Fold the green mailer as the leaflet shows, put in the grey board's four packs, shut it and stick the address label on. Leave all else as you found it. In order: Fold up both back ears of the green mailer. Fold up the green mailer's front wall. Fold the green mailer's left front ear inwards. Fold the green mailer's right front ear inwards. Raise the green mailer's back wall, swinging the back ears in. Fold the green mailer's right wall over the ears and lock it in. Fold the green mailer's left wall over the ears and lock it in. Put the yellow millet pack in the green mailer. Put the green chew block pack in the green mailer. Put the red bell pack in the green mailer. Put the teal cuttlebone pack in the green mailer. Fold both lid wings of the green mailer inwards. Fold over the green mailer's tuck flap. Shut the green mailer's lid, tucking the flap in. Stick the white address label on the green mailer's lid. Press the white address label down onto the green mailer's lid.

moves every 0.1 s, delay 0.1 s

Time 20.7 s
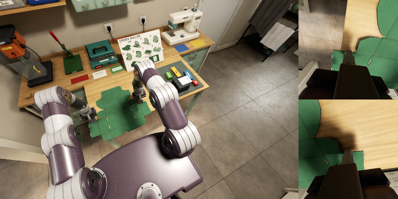C558 R481714380500600500590500544000e496597348 L395714337500600499590500544000e410595308

R500500499
hold
hold
L500499499
hold
L500498498
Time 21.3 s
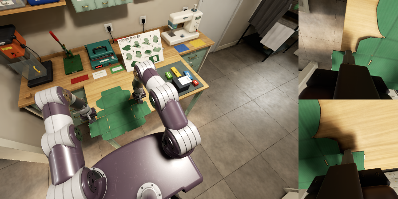C558 R481714380500600500590500544000e496597348 L395714338500600499590500544000e410595308

hold
L501499498
Le500501500
hold
R500499500 L500499500
R496499508 L496500509
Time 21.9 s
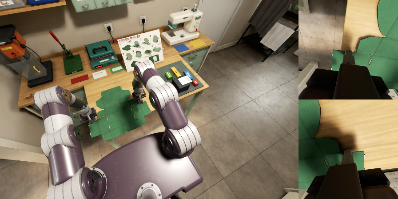C558 R481714380500600500590500544000e496597348 L395713337500600499590500544000e410595308

R490500516 L493502519501501500500
R488502514 L495504520
R489504507 L501504514
R490503501 L506502508
R492500497 L508500504
